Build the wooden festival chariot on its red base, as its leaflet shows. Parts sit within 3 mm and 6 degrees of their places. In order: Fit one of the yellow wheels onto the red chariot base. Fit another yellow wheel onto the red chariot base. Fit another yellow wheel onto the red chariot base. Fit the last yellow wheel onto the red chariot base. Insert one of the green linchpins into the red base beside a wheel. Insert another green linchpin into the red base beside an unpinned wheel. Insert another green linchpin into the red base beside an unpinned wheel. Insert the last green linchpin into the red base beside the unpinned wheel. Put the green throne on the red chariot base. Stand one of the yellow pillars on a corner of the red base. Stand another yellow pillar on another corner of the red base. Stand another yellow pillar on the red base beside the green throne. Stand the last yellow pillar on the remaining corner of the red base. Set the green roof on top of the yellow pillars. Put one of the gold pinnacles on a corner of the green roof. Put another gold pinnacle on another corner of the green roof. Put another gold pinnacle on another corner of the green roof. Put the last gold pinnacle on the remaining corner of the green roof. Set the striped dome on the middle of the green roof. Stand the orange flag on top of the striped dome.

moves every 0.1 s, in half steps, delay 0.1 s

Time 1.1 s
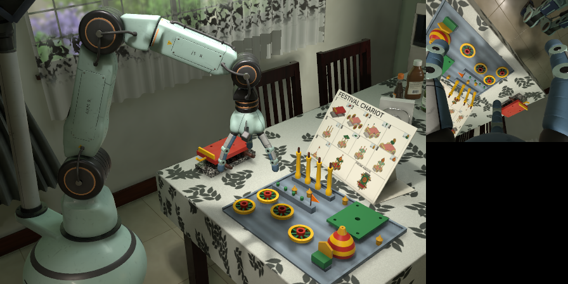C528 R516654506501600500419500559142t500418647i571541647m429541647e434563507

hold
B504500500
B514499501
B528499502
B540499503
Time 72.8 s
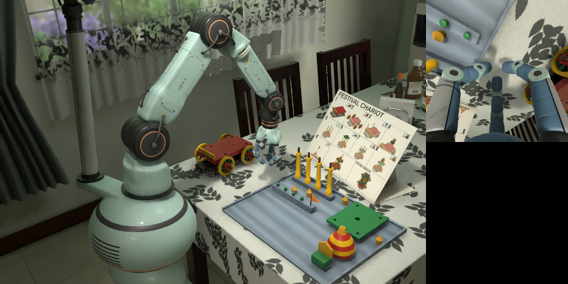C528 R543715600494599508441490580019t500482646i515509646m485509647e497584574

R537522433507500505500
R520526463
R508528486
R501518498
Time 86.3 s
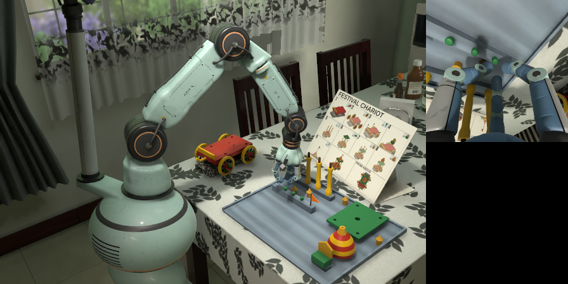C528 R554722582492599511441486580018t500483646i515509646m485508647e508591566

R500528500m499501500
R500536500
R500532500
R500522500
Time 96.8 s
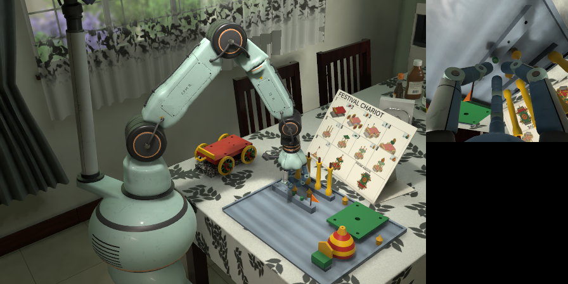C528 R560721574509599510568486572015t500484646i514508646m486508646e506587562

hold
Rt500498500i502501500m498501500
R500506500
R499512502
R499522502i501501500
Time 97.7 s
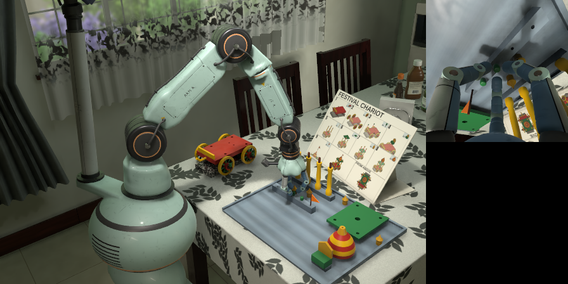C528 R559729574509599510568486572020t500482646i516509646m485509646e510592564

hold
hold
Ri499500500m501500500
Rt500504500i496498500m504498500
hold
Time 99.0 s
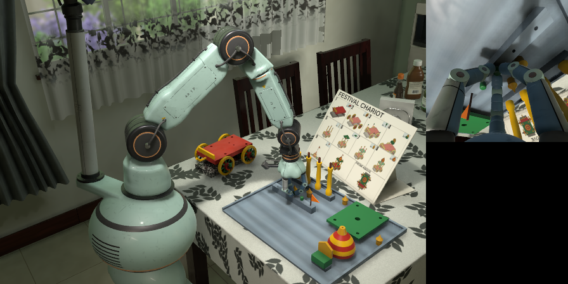C528 R559729574510599510568486572007t500488647i510506646m490506646e510592564

R500476500
R500466500
R500466500
R500476500
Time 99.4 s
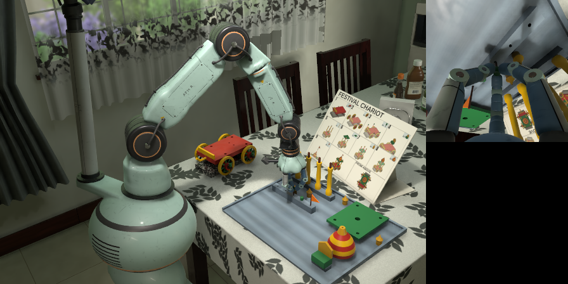C528 R559723574510599510568486572007t500488647i510506646m490506646e507588563

R500486500
hold
hold
R500498500
R496490505500504500500
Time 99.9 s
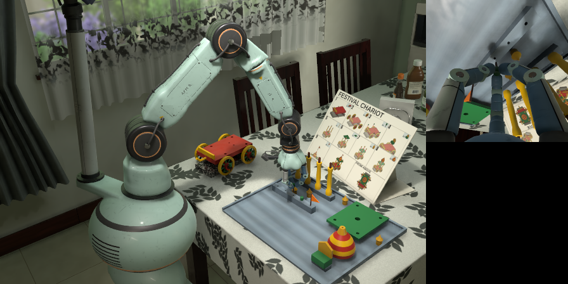C528 R559721574510599510568486572007t500488647i510506646m490506646e505587563

R488476512500508500500
R477454525499514502500
R462438538499520502500
R444426555499530502500
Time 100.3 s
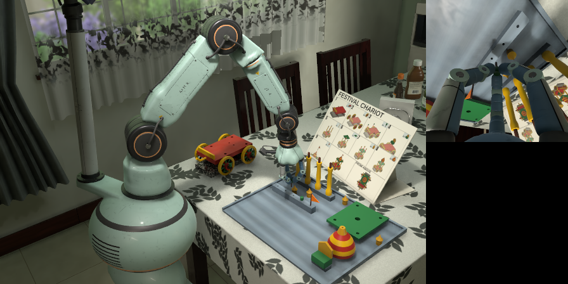C528 R555714578510599509574487566007t500488647i510506646m490506646e497580564

R432428569499538502500
R422442578499542502500
R422462578499544502500
R434480565498538504500
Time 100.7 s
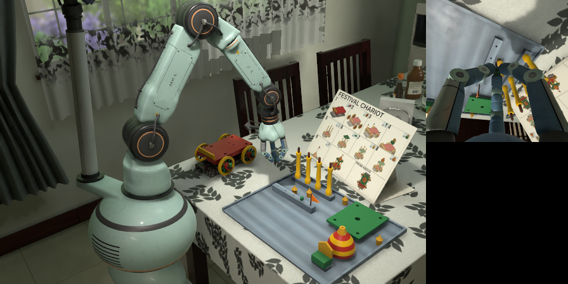C528 R540700593512599506590487542007t500488647i510506646m490506646e480571568

R446490556499532502500
R446496556501532503500
R437498562501534503500
R423498576500542500500
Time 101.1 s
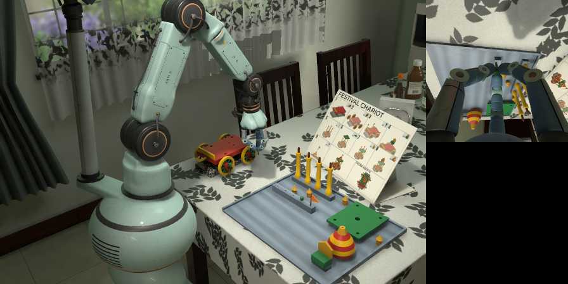C528 R527698606511599502598489518007t500488647i510506646m490506646e474570572

R410496590500550500500
R408496596500552500500
R409498594501554498500
R406498595501554498500
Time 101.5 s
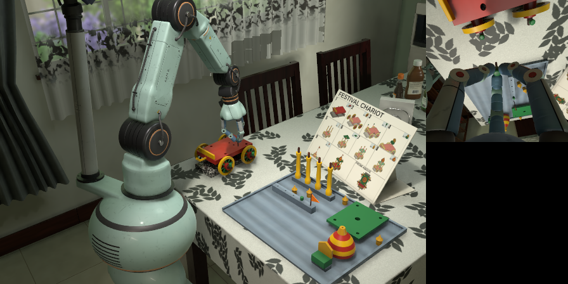C528 R507697625512599497598488482007t500488647i510506646m490506646e466571581

R405498592501554498500
R407506593501554498500
R413518587503550499500
R424542579503544499500
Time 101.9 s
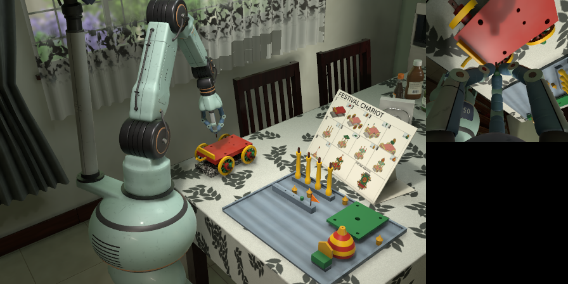C528 R487697646512599492582486445007t500488647i510506646m490506646e460576593

R436562564501536498500
R450572551501528498500
R462572538501522498500
R479556519503512499500
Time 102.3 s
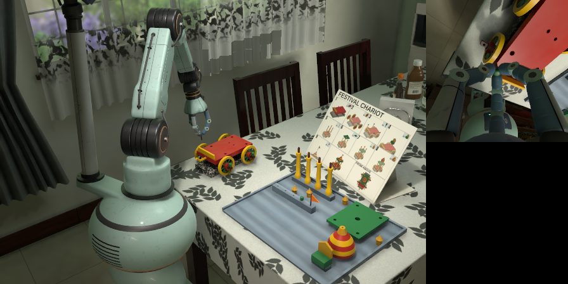C528 R474711659512599489566484426007t500488647i510506646m490506646e457588608

R493536506
R500518500
hold
hold
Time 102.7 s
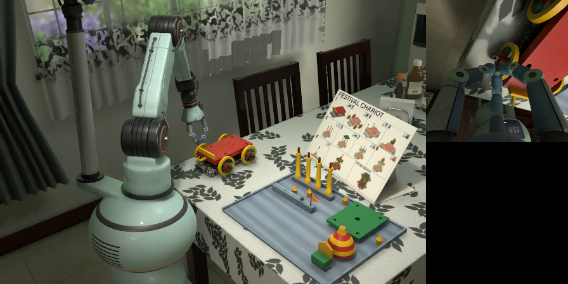C528 R472718661512599490563485424007t500488647i510506646m490506646e457591611

hold
R501506503498500504500
R501512507498500506500
R500514504i494497497m508497496
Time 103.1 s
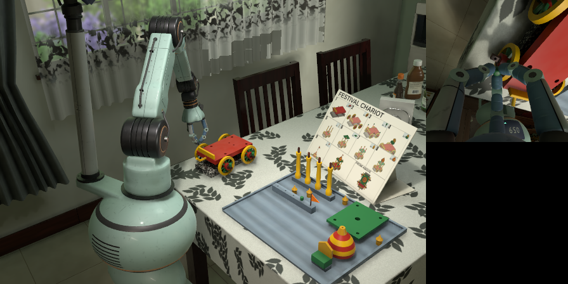C528 R472719661510599489563485424007t500488647i510506646m490506646e458592612

R501512498499500502500
R500512496
R500512496
R499508497
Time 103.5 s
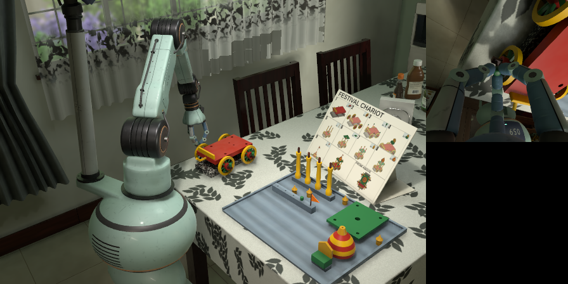C528 R472722661509599489563486424007t500488646i510506646m490506646e459593613

R498504499
hold
hold
R500500500
